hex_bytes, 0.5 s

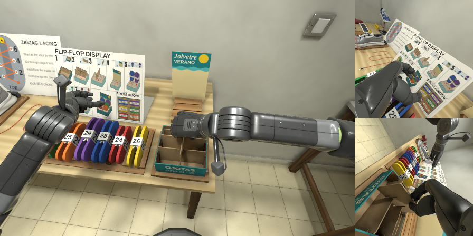R 18 458 338, -1 86 50, -99 -9 12, 0, tips 15 39 124, 24 51 125, 6 52 125, -11 43 56, -22 42 51. L -291 401 445, 43 57 69, 85 0 -53, 47, tips 15 -16 124, 24 -78 125, 6 -77 125, -10 -40 66, -21 -39 59. Base. Head 0 48. Camera 1463, 0 75 67, 100 0 0

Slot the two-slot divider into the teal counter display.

8E27D499A800800800FFF80080080080080080080080080080080080080080080080080080080080080082D800800800800800800800800800800800800800800800800800800800800
